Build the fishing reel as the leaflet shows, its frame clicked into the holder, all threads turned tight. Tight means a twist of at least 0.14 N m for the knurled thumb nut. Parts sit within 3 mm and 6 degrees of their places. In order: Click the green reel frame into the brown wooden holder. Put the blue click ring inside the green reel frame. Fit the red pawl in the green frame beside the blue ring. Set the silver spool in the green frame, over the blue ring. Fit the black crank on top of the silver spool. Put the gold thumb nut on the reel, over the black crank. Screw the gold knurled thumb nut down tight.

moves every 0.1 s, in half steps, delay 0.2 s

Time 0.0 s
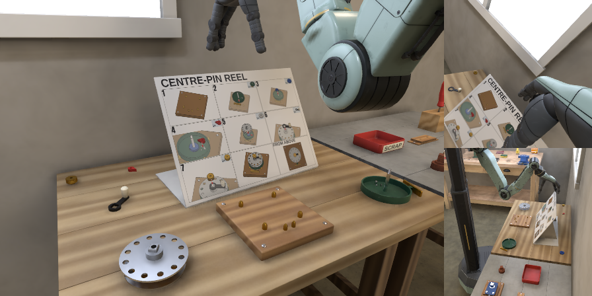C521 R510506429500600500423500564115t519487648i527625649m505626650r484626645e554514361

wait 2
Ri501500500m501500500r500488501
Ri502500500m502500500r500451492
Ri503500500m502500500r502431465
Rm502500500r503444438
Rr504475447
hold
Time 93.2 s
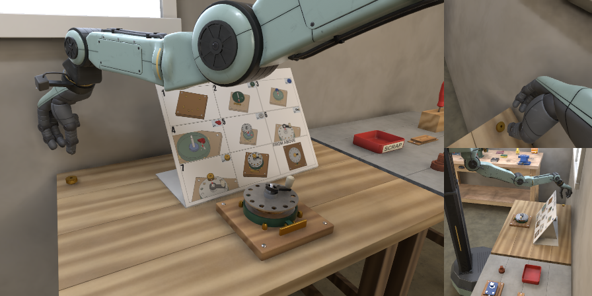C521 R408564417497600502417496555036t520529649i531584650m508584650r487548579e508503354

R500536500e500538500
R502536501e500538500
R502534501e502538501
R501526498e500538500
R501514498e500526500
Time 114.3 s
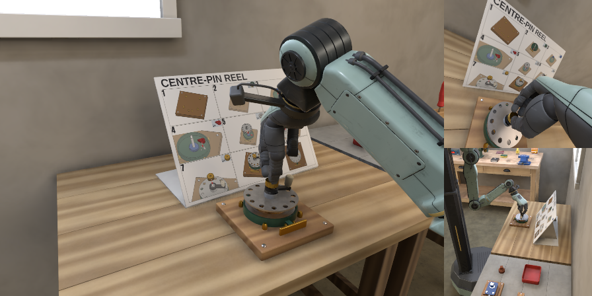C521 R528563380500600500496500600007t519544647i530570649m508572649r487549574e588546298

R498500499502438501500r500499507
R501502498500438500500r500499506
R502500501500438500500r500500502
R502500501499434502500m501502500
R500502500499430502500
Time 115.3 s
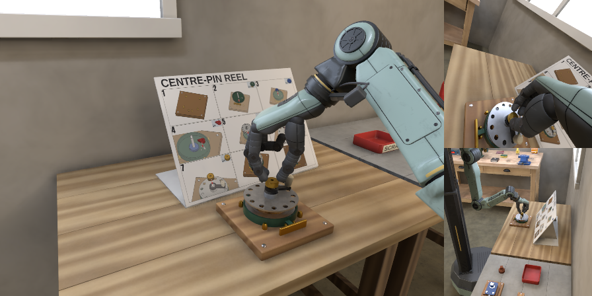C521 R528562380500600501402499521014t519540649i530573650m509574650r487548580e582546307

R500510497498544499500
R500508497498574499500
R500508497500578500500t501500500m499500500
R498508499500574500500i501500500
R498508499500570500500t502500500
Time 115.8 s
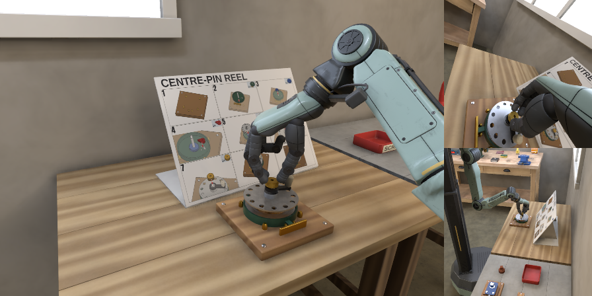C521 R528564381500600500405500531014t518540649i530573650m509573650r487548580e583546304

R500506497500566500500
R498506499502564501500t503500500
R498506499502564501500i500499500
R498506499501564498500t504501500
R498506499501564498500m501499500
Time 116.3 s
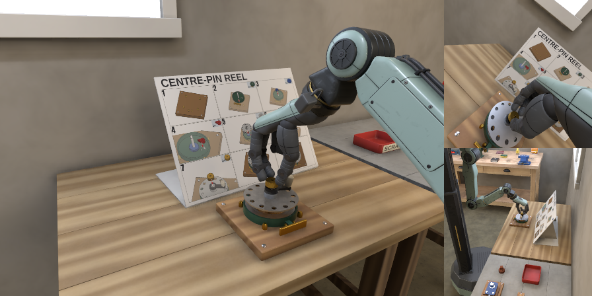C521 R528564380500600499443500582015t518539648i531573650m508573650r487548580e589546293

R497504500500566500500i499499500
R497504500500570500500
R497504500501564498500t504502500
R497496500501538498500
R497490500
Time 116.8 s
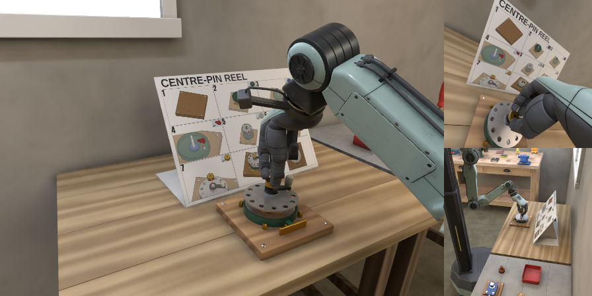C521 R529564380499600500508500600016t519538649i531573650m509573650r487548580e586546300

R500492500i499498500
R500496500500502500500t499501500i500499500
R500498500t498500500i500501500
Rt497499500
R500498500500492500500
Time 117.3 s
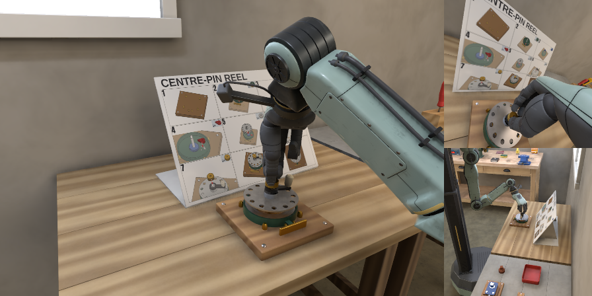C521 R528562380500600500520500598013t522540649i530572650m509573650r487548580e585546301

R500500500500466500500
R500500500500440500500
R501500498500432500500
R501500498502434501500m499501500
R500500500500436503500
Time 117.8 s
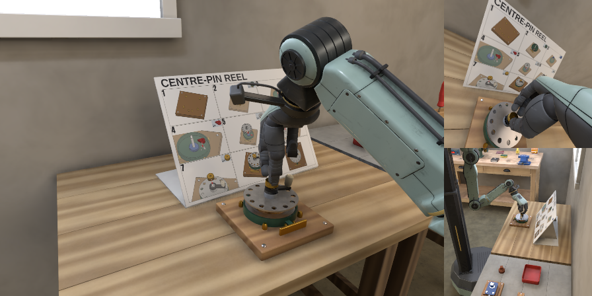C521 R528562380500600500495500600014t519539649i530573650m509572650r487548580e588546298

R500502500499438502500
R502500501502438501500
R502500501502438501500m501500500
R500500500500436500500
R500500500500432500500
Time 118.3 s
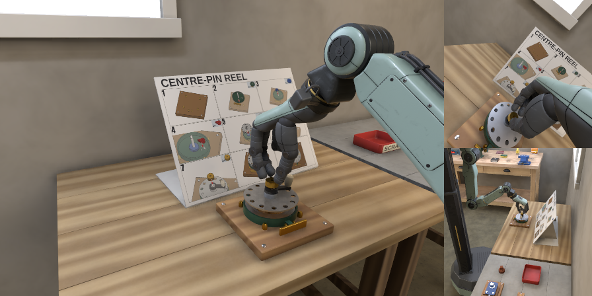C521 R528562380500600500433500574014t519539649i530573650m508573650r487548580e587546295

R502500501498428499500
R500500503498420499500
R499502502497416500500
R500508500497444500500
R500514500498484499500
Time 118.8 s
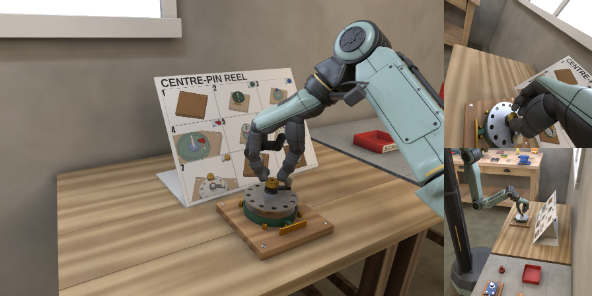C521 R528562380500600501401500512014t519539649i530573650m509573650r487548580e580546311

R500510497498532499500
R500506497500570500500
R500508497500582500500
R500506500500578500500i501499500
R500506500500574500500t503501501
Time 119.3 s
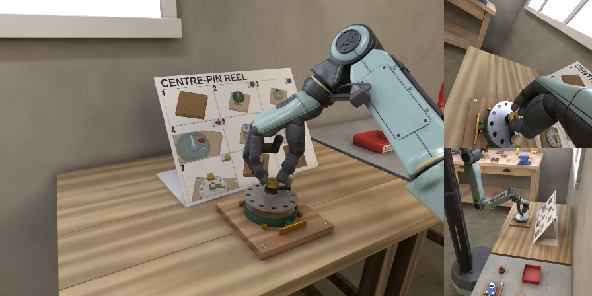C521 R528564380500600500404500529015t518539648i530573650m509573650r487548580e583546302

R500506497500568500500m499500501
R500506497500566500500
R498508499500564500500t504501500
R498508499501564498500i499499500
R498506499501564498500i499499499m500499499
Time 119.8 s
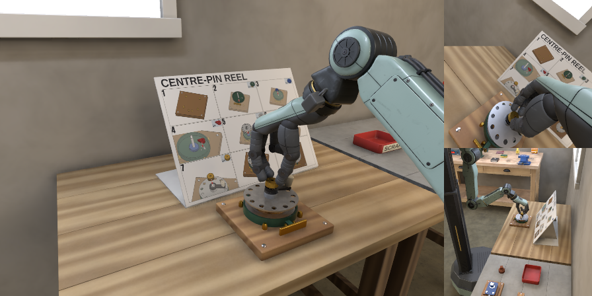C521 R529564380499600499443500582014t518540649i532573650m508573651r487548580e589545293

R498506499500564500500
R497506500500568500500t504500500
R497506500501570498500
R497500500501554498500
R497492500501526498500
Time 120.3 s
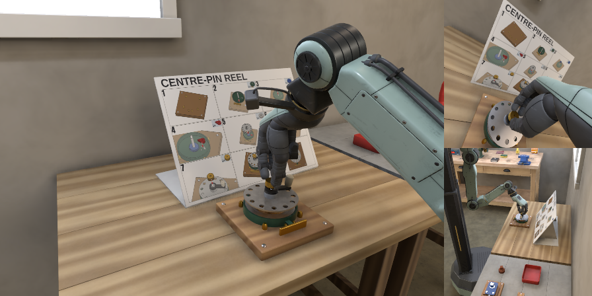C521 R529564380499600499495501600015t519539649i531573650m508573650r487548580e589546297

R499490502500492500500t503502500
R500494500500456500500m501499500
R503498500500434500500t498500500i500500501m501500500
R503498500502432501500
R500498500502436501500t497499500
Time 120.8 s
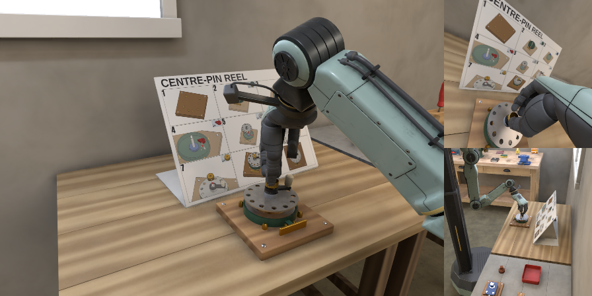C521 R528563380500600499496501600013t523540649i531572649m508573650r487548580e589546297

R498500499502438501500
R500500500500438500500t499500500
R502500501500438500500
R502500501500438500500
R500500500499434502500
